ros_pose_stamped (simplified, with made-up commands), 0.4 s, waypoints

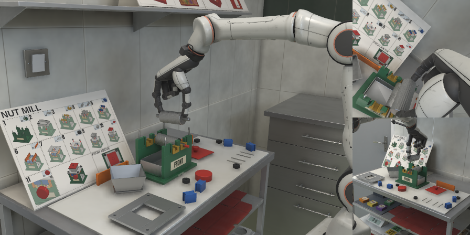R 658 104 230, -6 -2 -100, 98 18 -6, 54, tips 22 16 177, 20 118 178, 9 64 89, -14 60 80, -31 59 73. Base. Camera -190 907 530, 69 -67 -27, -69 -72 2
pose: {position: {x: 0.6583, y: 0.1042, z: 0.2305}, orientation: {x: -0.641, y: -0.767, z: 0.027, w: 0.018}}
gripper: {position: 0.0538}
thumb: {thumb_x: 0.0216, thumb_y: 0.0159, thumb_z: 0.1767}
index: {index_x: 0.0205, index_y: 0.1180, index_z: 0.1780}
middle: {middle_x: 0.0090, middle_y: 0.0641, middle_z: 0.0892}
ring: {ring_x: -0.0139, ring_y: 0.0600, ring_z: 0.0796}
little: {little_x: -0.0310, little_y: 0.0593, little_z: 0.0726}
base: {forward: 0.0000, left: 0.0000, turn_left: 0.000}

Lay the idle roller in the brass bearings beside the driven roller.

pose: {position: {x: 0.6745, y: 0.1478, z: 0.1815}, orientation: {x: -0.641, y: -0.766, z: 0.029, w: 0.026}}
gripper: {position: 0.0387}
thumb: {thumb_x: 0.0244, thumb_y: 0.0583, thumb_z: 0.1685}
index: {index_x: 0.0249, index_y: 0.0761, index_z: 0.1703}
middle: {middle_x: 0.0090, middle_y: 0.0641, middle_z: 0.0891}
ring: {ring_x: -0.0141, ring_y: 0.0603, ring_z: 0.0792}
little: {little_x: -0.0304, little_y: 0.0593, little_z: 0.0726}
base: {forward: -0.0001, left: -0.0003, turn_left: 0.000}
